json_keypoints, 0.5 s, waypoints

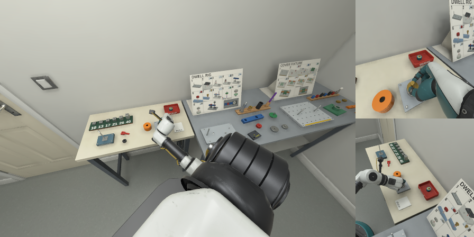R 485 -363 60, 57 14 -81, 24 -97 0, 5, tips 16 34 124, 16 62 125, 7 45 63, -10 43 56, -22 42 51. Base. Head -47 49. Camera 43 -61 694, 44 -48 -76, -74 -68 0
{"arm": {"points": [416.7, -380.8, 157.4, 481.7, -351.5, 60.1, 487.7, -375.3, 60.1], "thumb": [16.0, 33.8, 124.0], "index": [16.4, 61.9, 124.9], "middle": [6.6, 44.7, 63.0], "ring": [-10.0, 43.4, 55.6], "little": [-21.8, 41.6, 51.2]}, "base": [0.0, 0.0, 0.000], "head": [-0.827, 0.853]}

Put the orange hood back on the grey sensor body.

{"arm": {"points": [434.9, -378.0, 191.2, 476.9, -326.2, 86.3, 507.3, -383.3, 90.3], "thumb": [15.0, 6.2, 124.1], "index": [15.2, 87.4, 125.0], "middle": [6.6, 43.9, 73.3], "ring": [-9.8, 40.5, 65.2], "little": [-21.0, 39.6, 58.5]}}
